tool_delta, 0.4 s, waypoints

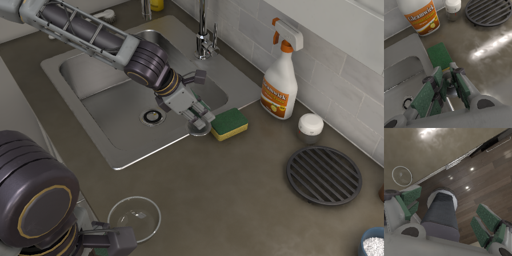R -144 510 197, 0 100 0, -19 0 -98, 112. L 20 730 730, 51 84 17, 35 -2 -94, 19. Camera 1737, 0 73 69, 100 0 0

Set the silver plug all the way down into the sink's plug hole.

R500500500500500500501 L452357513514500479482
